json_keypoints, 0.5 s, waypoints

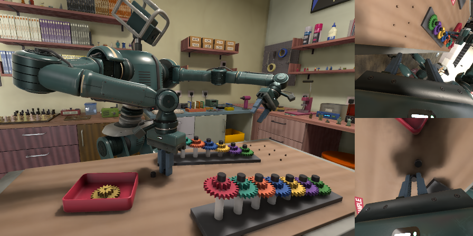R 417 -283 22, 0 1 -100, -100 8 0, 15. L 585 181 136, -33 -59 -74, -38 -64 67, 60. Base. Camera 697 -660 278, -53 82 -20, 84 55 2
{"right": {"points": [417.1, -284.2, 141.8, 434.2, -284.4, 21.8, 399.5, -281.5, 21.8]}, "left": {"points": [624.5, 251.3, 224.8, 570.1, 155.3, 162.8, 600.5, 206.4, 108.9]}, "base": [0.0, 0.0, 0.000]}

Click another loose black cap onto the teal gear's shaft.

{"right": {"points": [415.5, -254.9, 237.0, 425.4, -254.4, 117.0, 405.4, -252.7, 117.0]}, "left": {"points": [624.6, 251.1, 224.9, 570.1, 155.3, 162.8, 600.5, 206.5, 109.0]}, "base": [-0.1, -0.1, 0.000]}
